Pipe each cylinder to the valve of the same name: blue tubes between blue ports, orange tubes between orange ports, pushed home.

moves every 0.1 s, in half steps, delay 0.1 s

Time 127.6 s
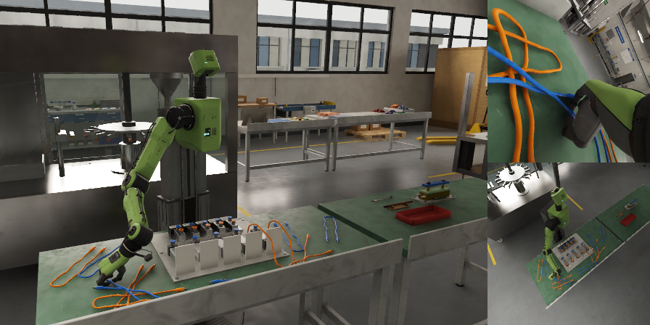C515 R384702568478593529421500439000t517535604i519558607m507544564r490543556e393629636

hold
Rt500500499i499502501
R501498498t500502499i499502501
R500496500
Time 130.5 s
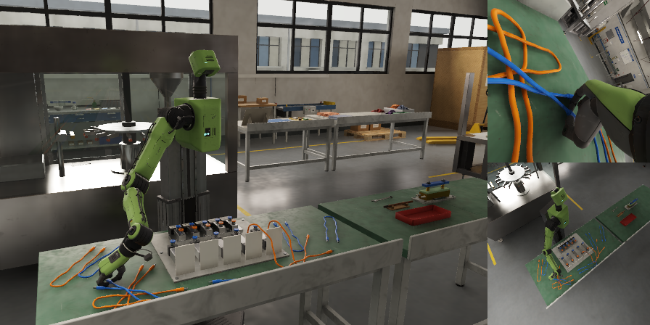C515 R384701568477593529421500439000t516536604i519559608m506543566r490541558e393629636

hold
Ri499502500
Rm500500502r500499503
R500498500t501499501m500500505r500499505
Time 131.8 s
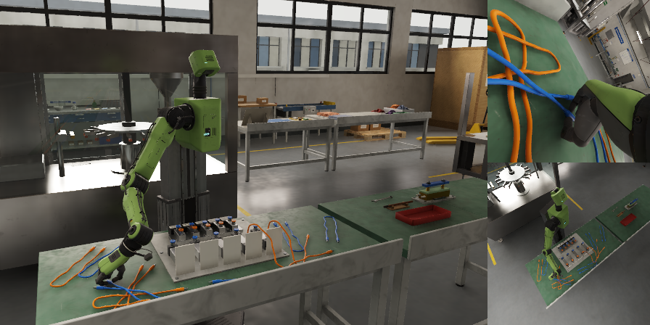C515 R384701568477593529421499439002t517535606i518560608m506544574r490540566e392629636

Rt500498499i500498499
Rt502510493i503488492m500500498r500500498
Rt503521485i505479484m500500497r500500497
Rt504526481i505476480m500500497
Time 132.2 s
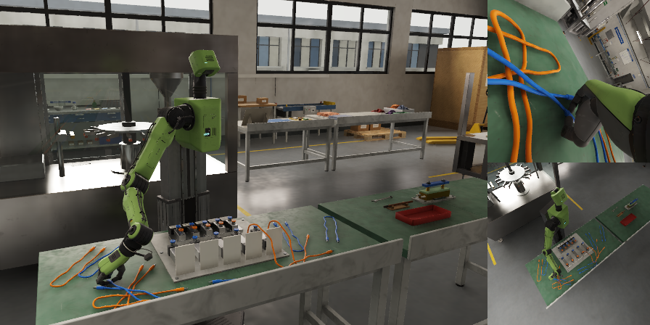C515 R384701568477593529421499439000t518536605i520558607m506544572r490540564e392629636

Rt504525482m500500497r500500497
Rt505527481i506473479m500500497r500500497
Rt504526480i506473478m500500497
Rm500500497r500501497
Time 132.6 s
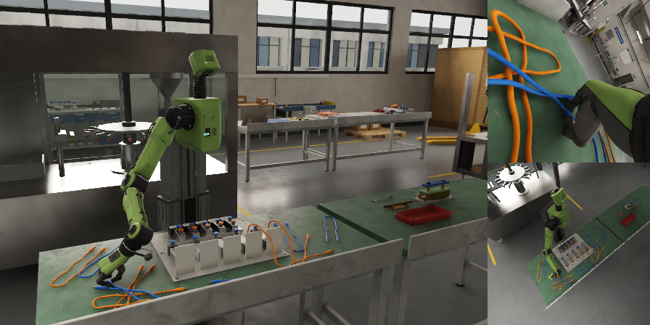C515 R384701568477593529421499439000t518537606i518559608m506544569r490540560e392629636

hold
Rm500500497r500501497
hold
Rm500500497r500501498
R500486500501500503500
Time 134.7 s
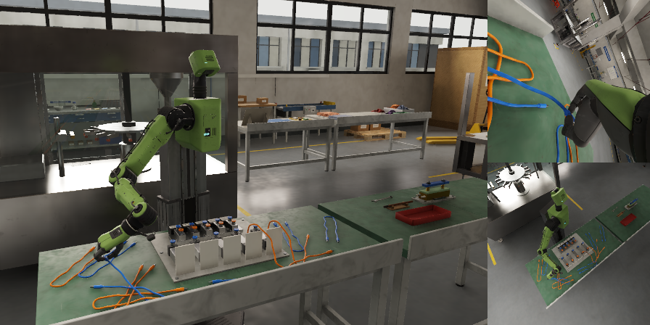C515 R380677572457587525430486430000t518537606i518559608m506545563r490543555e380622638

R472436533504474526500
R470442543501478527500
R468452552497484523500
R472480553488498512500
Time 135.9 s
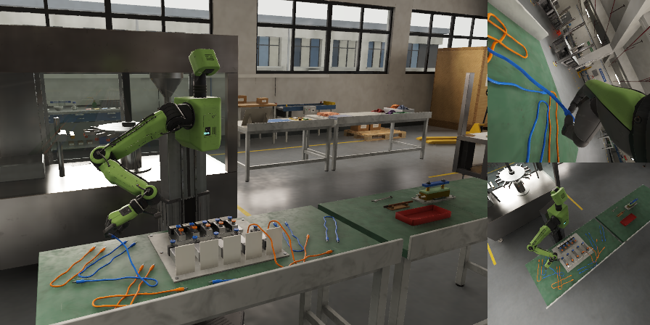C515 R379674604452587513443480420000t518537606i518559608m506545563r490543555e358608654

R530566531498528479500
R525562527497532483500t503525481i507472476
R523558523497534488500
R523554523498534490500
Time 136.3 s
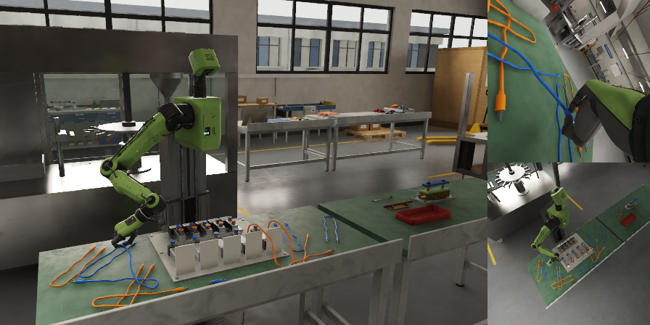C515 R385688610468592521423488437000t518537606i518559608m506545563r490543555e366622662

R521548522499534493500
R516540523501530498500
R510534522502524501500
R500532520500516500500
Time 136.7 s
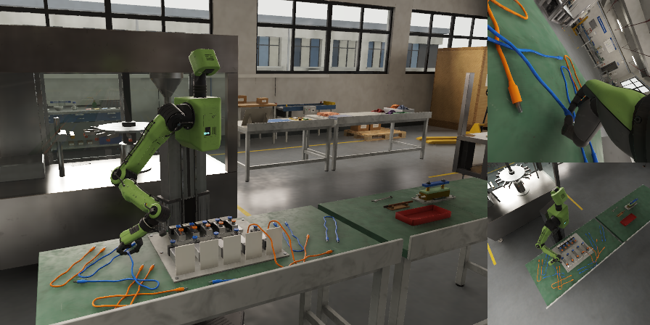C515 R388697615477593528411491456000t518537606i518559608m506545563r490543555e375630665

R492528518
R491516511500500500500
hold
hold
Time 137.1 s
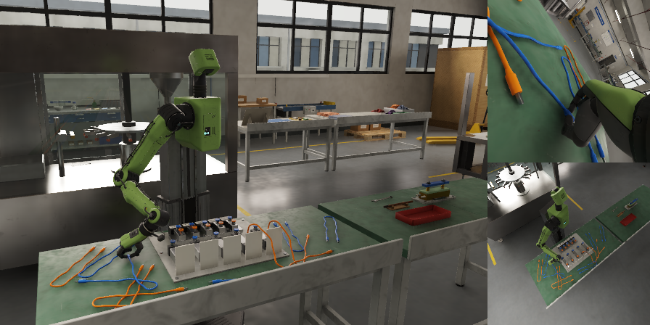C515 R387701617478593528409491458000t518537606i518559608m506545563r490543555e375631666

hold
Rt502520487i505477483
Rt501507496i502491495
Rt500499500i500501500
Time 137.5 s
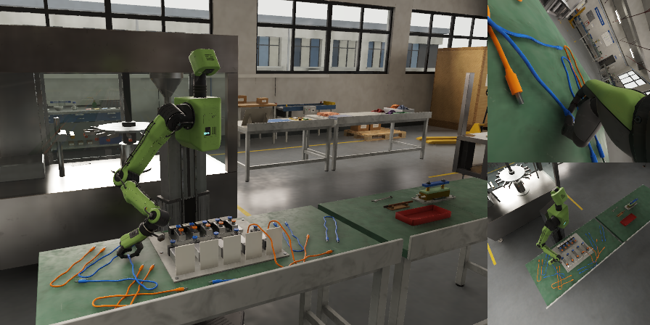C515 R387701617478593529409491458000t518536606i519558609m506545563r490543555e375631666

Rt500498500i499503500
R502500501t500497500i499504500
Rt500495500i499505500
Rt499488500i499511499m500499505r500498504
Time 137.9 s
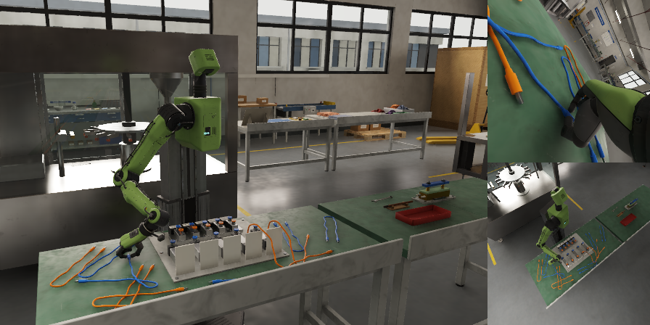C515 R387701617478593529409491458005t518533606i518563608m506545563r490543555e375631667

Rt497486500i498514499m500499506r500497506
Rt497488501m500500507r500497507
Rt499493500m500500506r500499506
Rm500500505r500500504
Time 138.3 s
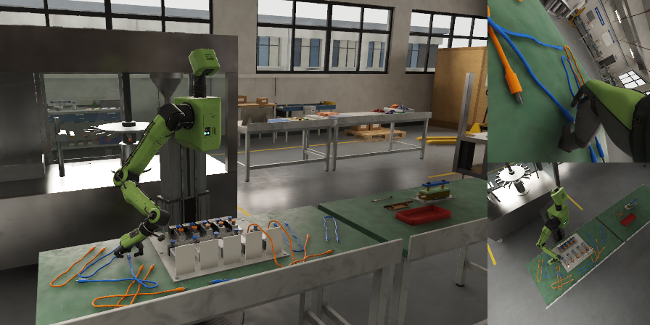C515 R387701617478593529409491458026t515519607i516576608m506544571r490540563e375631667

Rr500501503
Rm500500502
Rr500500501
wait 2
R503484499499498502500
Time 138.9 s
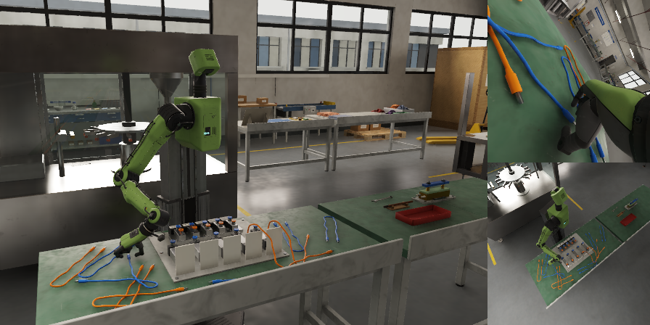C515 R387701617478593529409491458027t516518606i516577608m506544574r490540566e375631667

R503466497497496503500
R511458490491492500500
R517458481488490497500
R518466484491490496500
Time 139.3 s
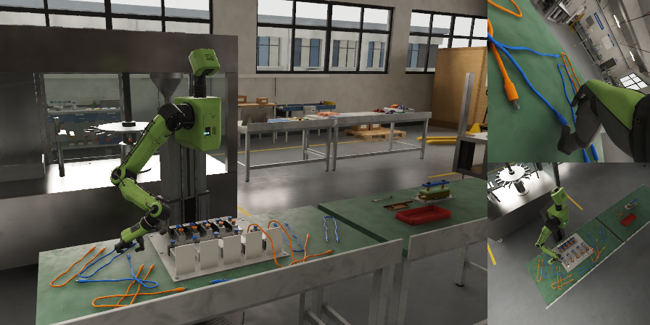C515 R389694616477594523411490455027t516518606i516577608m506544574r490540566e372629666

R514476489495492498500
R510488493496496498500
hold
R500500500
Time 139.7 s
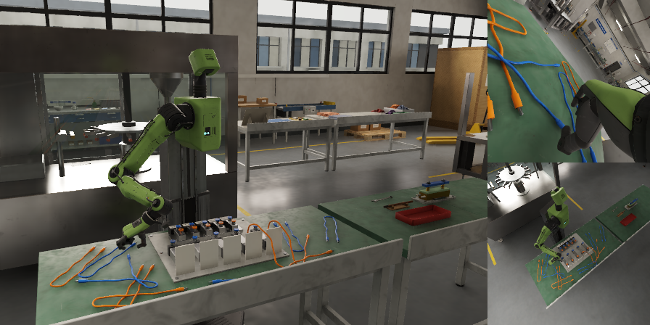C515 R391689613478596518413489451027t516518606i516577608m506544574r490540566e370627664

hold
R501498498t501504500i501496500
R500490491497492501500t501512500i501488500
R500478480494482499500
R500460470491474500500t500502500i500498499
R501442463489468504500t501508496i502491495m500500498r500500498
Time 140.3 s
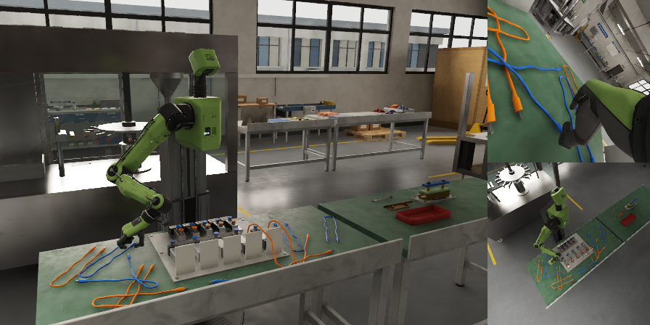C515 R391687611477596515417489446013t517527607i517567608m506544574r490540566e368624663

R502426457490466509500t500498500i500498500m500499500r501500500
R502418455487470514500t500500501m500500501r500500501
R501416448486476516500t500500501i500499501m500500501r500500501
R498420440483482514500t501514495i502487494m500500498r499500498
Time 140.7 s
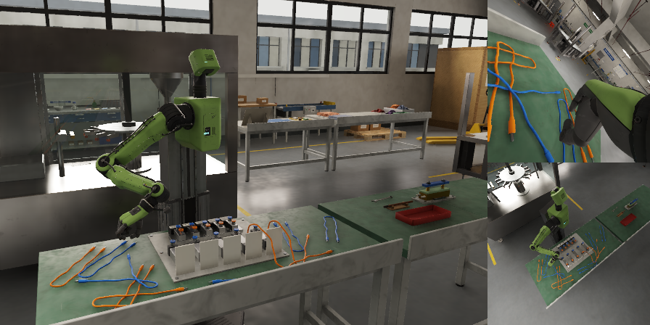C515 R391672601470595501433479429010t517528606i518564607m506543574r491540566e360612654

R490442425477494507500t500503499i500497499m500500499r500500499
R484466414474506499500t500497501i499504502m500500501r500500501
R482484418475512491500
R485494430479512488500r500500501
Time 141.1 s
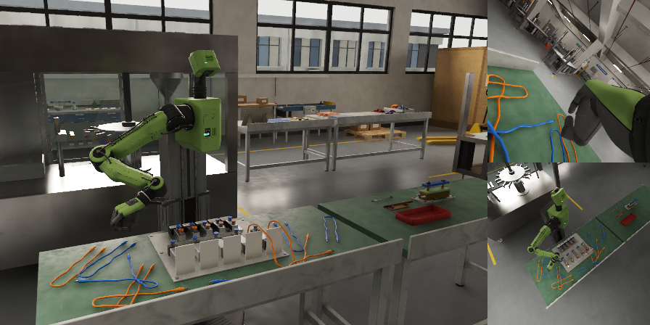C515 R389658582464592482437462432005t517532605i518561607m506543574r490540566e360602642

R488498449483510488500
R490498467489506491500
R493498486
R497500497498500499500
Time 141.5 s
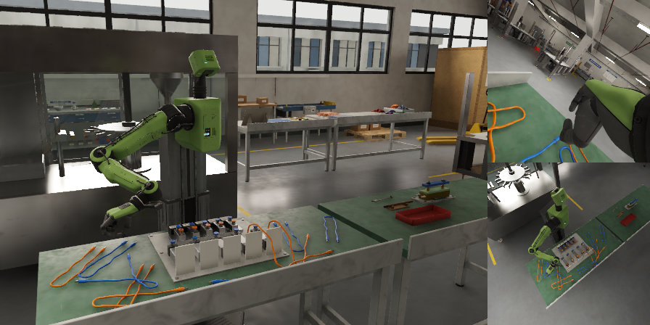C515 R387658572470592474430460441009t517530606i518564607m506543574r490540566e361602640

hold
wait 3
R502498501
hold
R502500501
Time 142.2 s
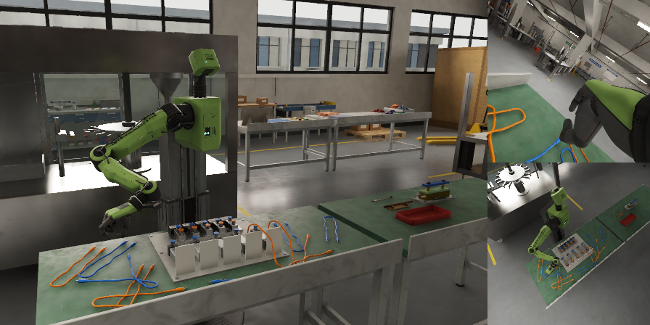C515 R386658572470592474430460441009t517530606i518564607m506543574r490540566e361602640

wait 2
B500500503
B498500512
B495500526
R502498501 B493500540
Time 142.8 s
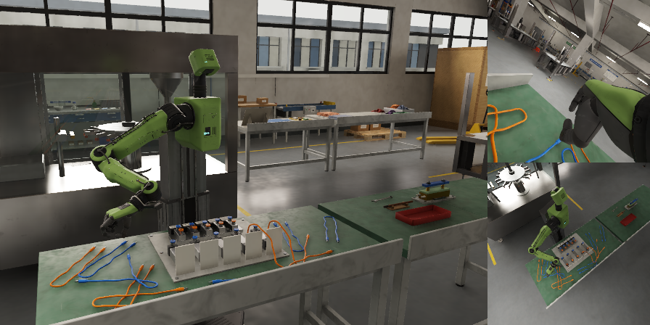C515 R390658571471592473432460439009t517530606i518564607m506543574r490540566e363602638

R504498502 B492500551
B490499560
B489499567
B488499571
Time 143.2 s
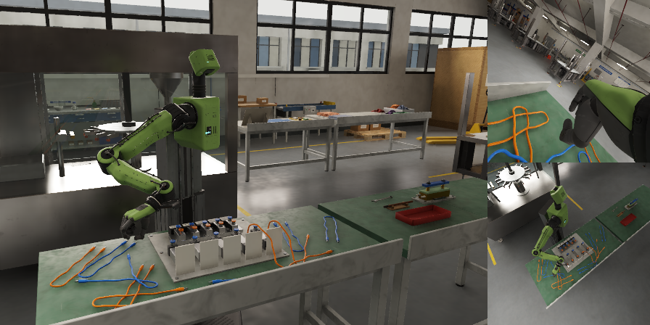C515 R413658566475592469442460428009t517530606i518564607m506543574r490540566e377602628

R502500501 B487499573
B487499573
B488499570
B489499565
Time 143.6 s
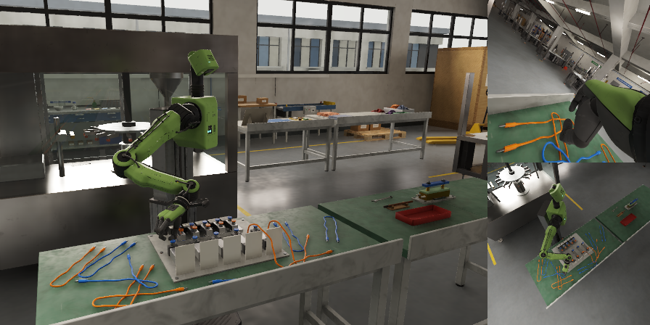C515 R441658567482592465458461418009t517530606i518564607m506543574r490540566e391602621

B490499557
R500500500 B492499548
B494500537
R498500499 B496500524
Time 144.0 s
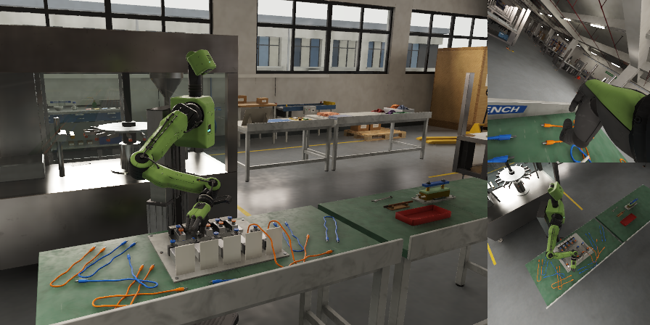C515 R468658572489592462474461412009t517530606i518564607m506543574r490540566e409602615

B498500511
R498502499
hold
hold
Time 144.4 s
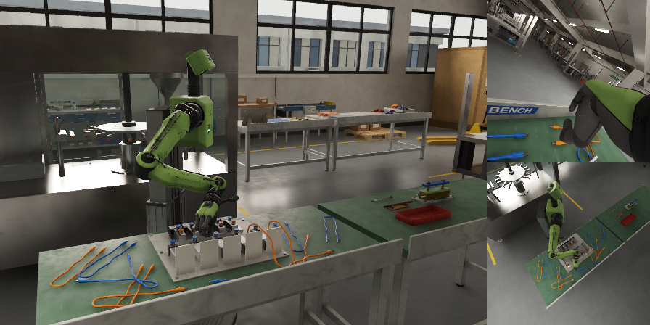C515 R472658573490592462477460411009t517530606i518564607m506543574r490540566e411602615

hold
R490498489497496507500
R476496474493490515500
R465498460492486523500
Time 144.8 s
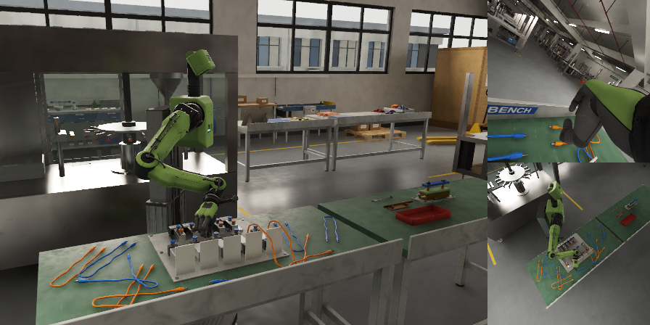C515 R470658571488591460480458411009t517530606i518564607m506543574r490540566e410598613

R456504452492482527500
R454520451497478527500
R454538455505474524500
R457550463512474516500
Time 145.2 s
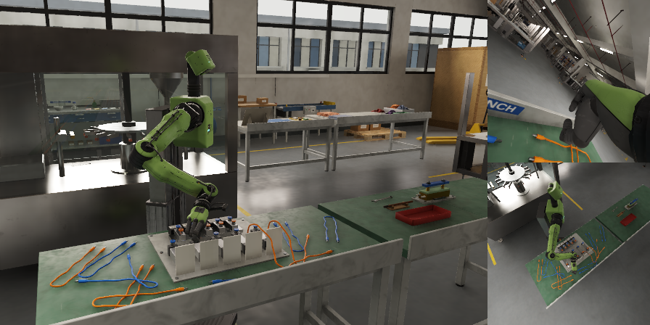C515 R460661561477586454502454411009t517530606i518564607m506543574r490540566e410586609

R465556471517476510500
R470556478521480503500
R474554484521482496500
R477550488522486495500
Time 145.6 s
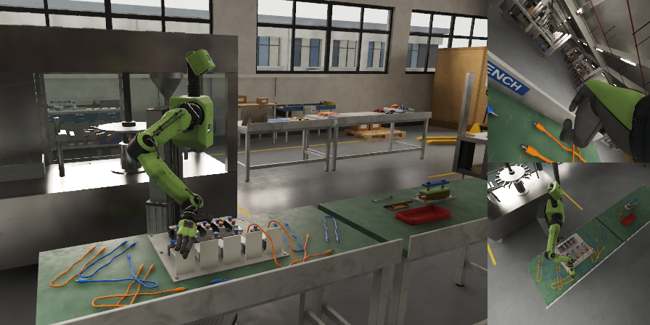C515 R453671555478589461519464409009t517530606i518564607m506543574r490540566e410582608

R478548490524488491500
R479544493525488487500
R480538496524490486500
R481534498524494485500
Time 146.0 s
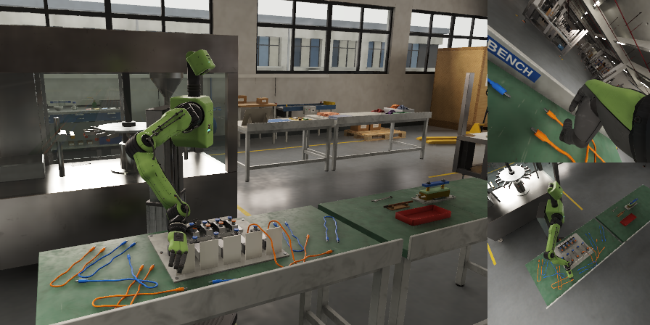C515 R448683553489597478528482406009t517530606i518564607m506543574r490540566e407582609

R483528499524496480500
R487524501525498478500
R488522501525500474500
R491520505524502471500
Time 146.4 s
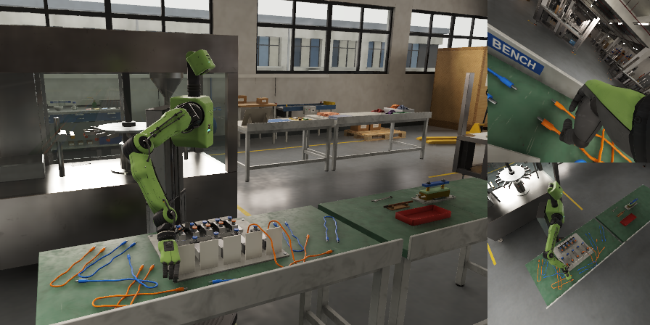C515 R445689554502600494529493404009t517530606i518564607m506543574r490540566e405583610

R492516508524504471500
R492512508520504474500
R493508506517504477500
R498506505513504482500
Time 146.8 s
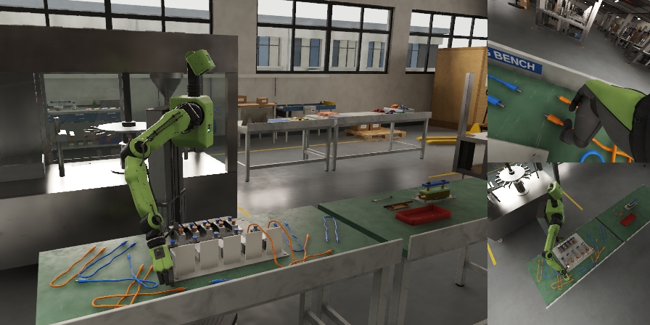C515 R443693556525596512526505404009t517530606i518564607m506543574r490540566e401591615

R498504504508502488500
hold
R499500502501500498500
hold
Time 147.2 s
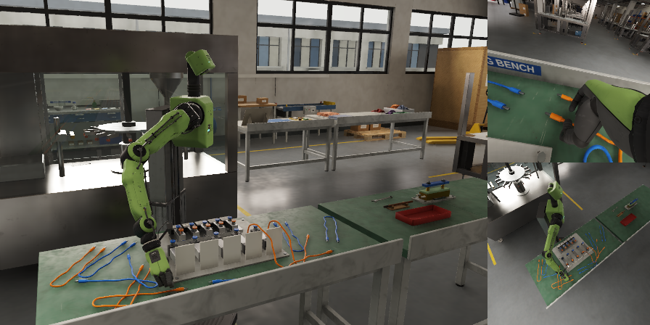C515 R443693557533593516525508404009t517530606i518564607m506543574r490540566e400593616

hold
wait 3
R501498498
hold
hold
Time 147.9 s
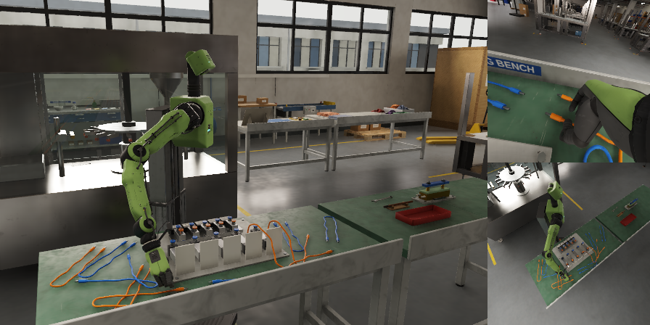C515 R443693556533593516525508404009t517530606i518564607m506543574r490540566e400593616

hold
R512514503494504499500
R522528505489506500500
R524532506490502498500
R518528504492500494500
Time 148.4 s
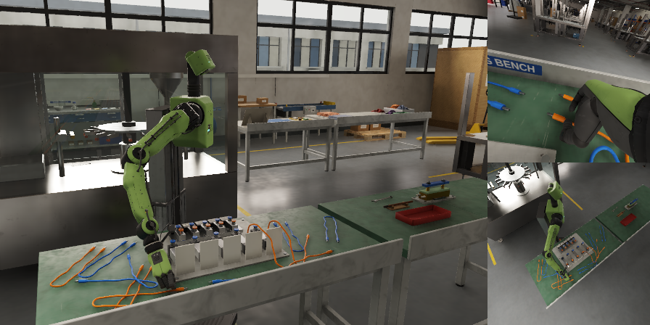C515 R446697557534593511523503403009t517530606i518564607m506543574r490540566e400600619

R508524501496500494500
R504518502497500497500
R502512501497500497500
R500508500
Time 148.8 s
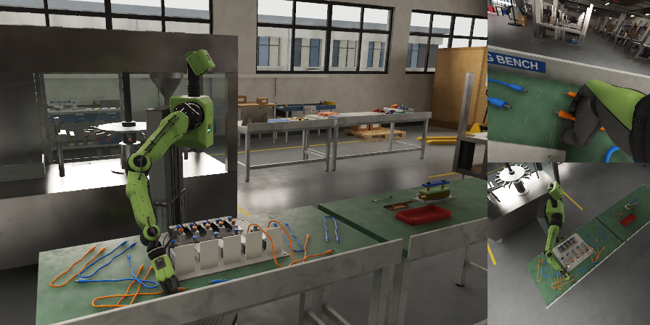C515 R448702557537593508523499403009t517530606i518564607m506543574r490540566e401605622

hold
R499502502
hold
R500502500
Rt499503501i500496500
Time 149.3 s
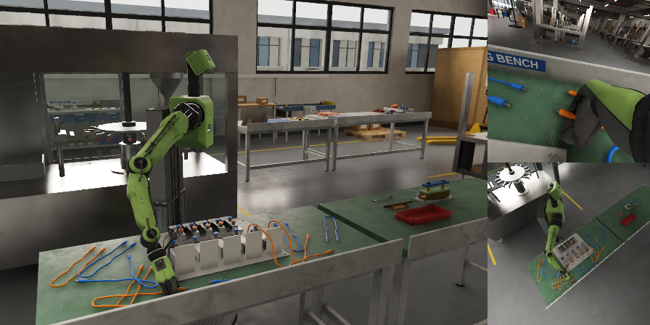C515 R448703557538592507523498403008t518530606i518564607m506543574r490540566e402607623

Rt500504501
Ri501495500
Rt500504500i501495500
Ri500495500
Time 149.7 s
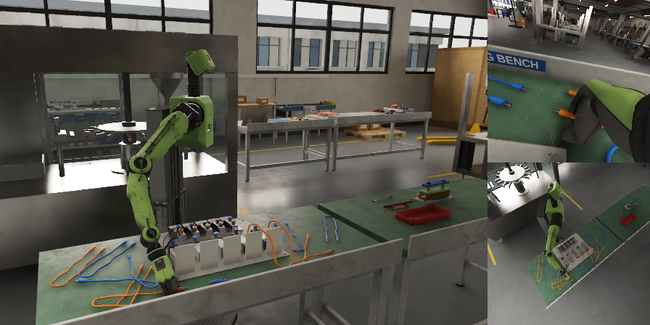C515 R448702557538592507523498403004t518532606i518559608m506543574r490540566e402607623

Rt499503500i500495500
Rt500503498i501496498
Rt501515491i503486490m500500497r500500497
Rt503525483i506478481
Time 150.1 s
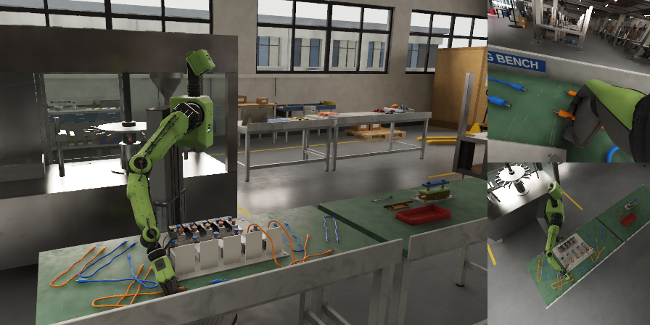C515 R448703557538592507523498403000t518535605i519556607m506543574r490540566e402607623

Rt502522486i504480485m500500497r500500497
Rt502521487m500500497r500500497
Rt502517490i504483489m500500497r500500497
R500498500t501513493i503487492m500500497r500500497
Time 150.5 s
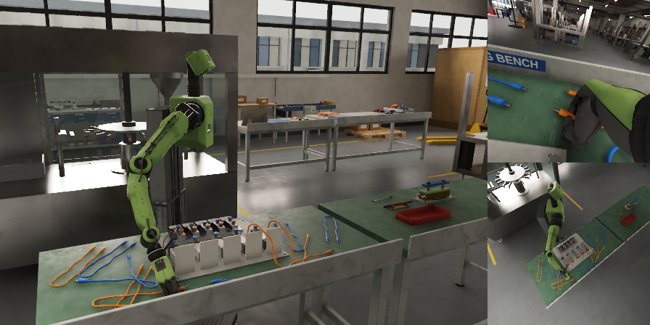C515 R448703557538592507523498403000t518536605i519556607m506543569r490540561e402607623

R500482500504498502500t501510494i502489493m500500497r500500497
R501464498507496503500m500500497
R507450499511492500500t501511494m500500497r500501497
R517444497514486493500
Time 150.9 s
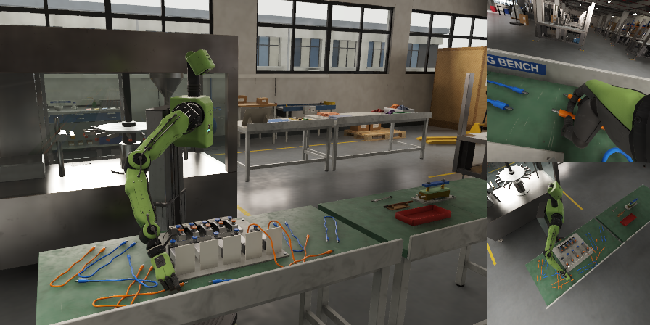C515 R448698557537592511525502403000t518535605i522556607m506543566r490540558e401602620

R522444495515480487500i499488493m500501498
R525444494514476482500m500501498r500501499
R525438494515476481500
R526434496515476481500
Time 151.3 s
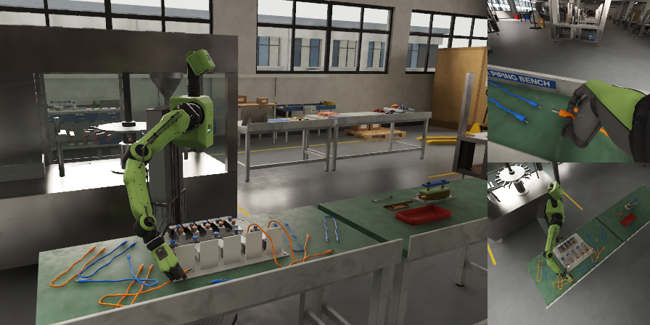C515 R453685556543586527540509409000t518535606i521555607m506544563r490542556e403593614

R526428496513476480500
R526422496513476480500
R525416498515478481500t503513493i501487492m500501500r500501500
R526410501513478480500t502511494i500489493
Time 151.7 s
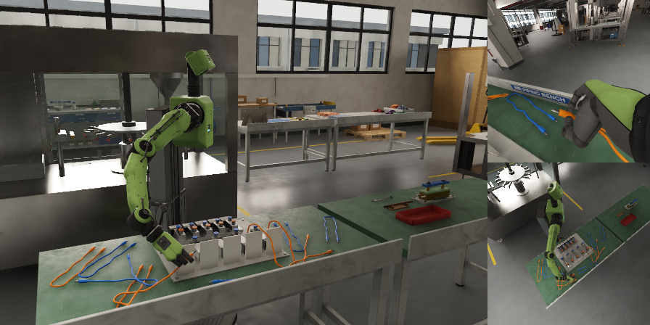C515 R459668556549575544557511418000t518535606i521555607m506544563r490542556e408588610

R526404501512478477500t503514492i502486491
R523398502512478477500t502517490i503484489
R523394502512478479500t502520488i503481486
R523398503509480480500t503522485i505480484
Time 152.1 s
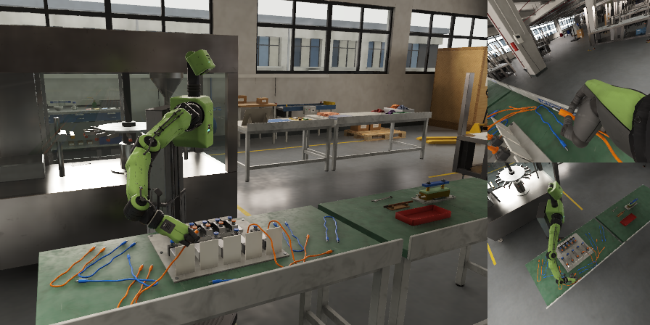C515 R464646556551562559571507430000t519535605i519555607m506545563r490543556e413584607

R518418504507484484500t503524483i505477481
R512438503504488486500t503525482i506477480
R510448502503490488500
R510448502503492488500
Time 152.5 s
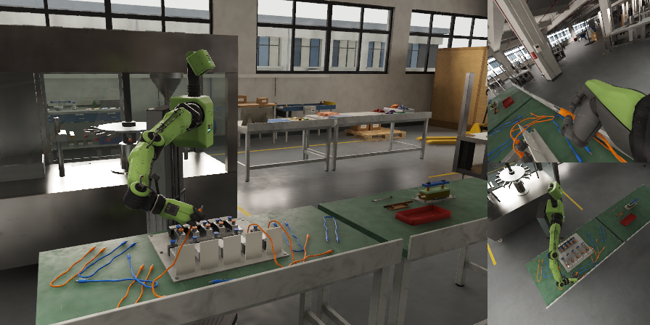C515 R468629556551554567579501439000t519536605i519556607m506545563r490543556e417580605

R511446500502492490500
R513446501500492489500
R513448501500492489500
R511448500500494489500
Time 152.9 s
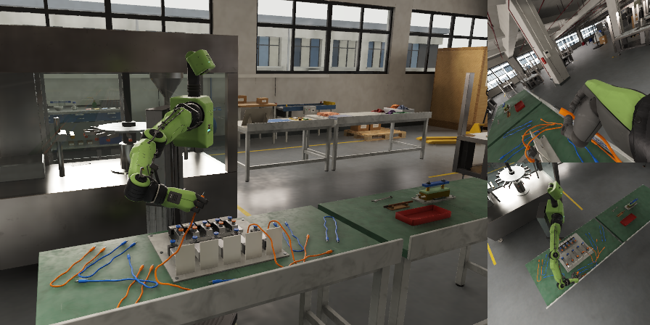C515 R471616556551549571583494444000t519536605i519556607m506545563r490543556e421577604

R511446500500494491500
R511442500500492491500
R512422503499490487500
R511402505498488484500
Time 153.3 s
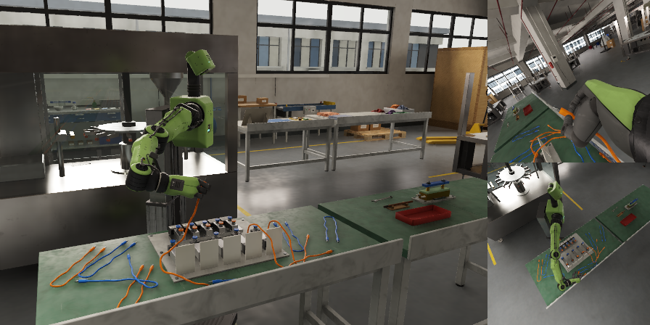C515 R473604556551546573585489448000t519536605i519556607m506545563r490543556e422574603

R506392505497488483500
R503392508495488482500
R500392509495490482500
R500392509494492484500
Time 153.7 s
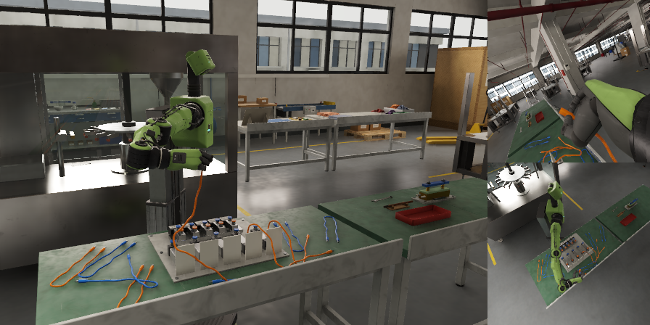C515 R474581558550542576587476456000t519536605i519556607m506545563r490543556e426566601

R498394510491494485500
R494392513491494485500
R490392513491496485500
R487394514491498485500
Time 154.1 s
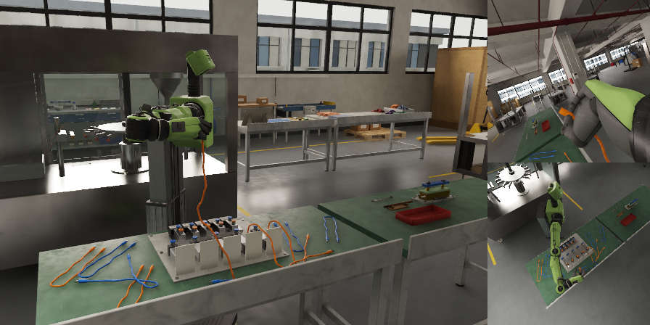C515 R473557560551541576585464463000t519536605i519556607m506545563r490543556e427557602

R485394515490500487500
R483394519490500489500
R485398519487502490500
R488406521486502492500
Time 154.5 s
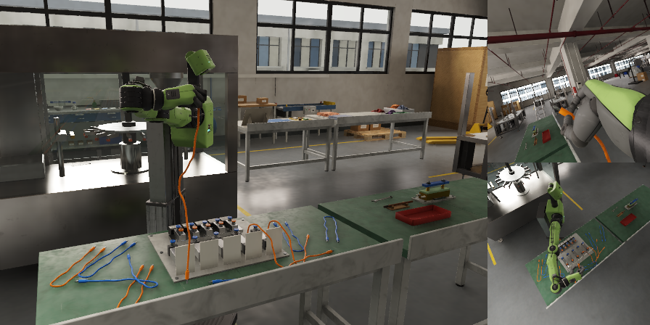C515 R469531563555543571581452466000t519536605i519556607m506545563r490543556e425543604

R497416523485502493500
R506426520485502495500
R516438518482504496500
R520452518483504499500
